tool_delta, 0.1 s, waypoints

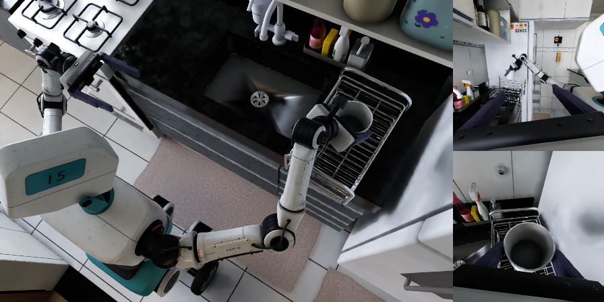R 242 962 427, 58 71 40, 57 0 -82, 96. L -416 855 519, 89 10 -44, -43 -16 -89, 128. Camera 1229, -12 93 34, 99 13 0

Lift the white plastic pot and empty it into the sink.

R500492497500500500490 L500500500
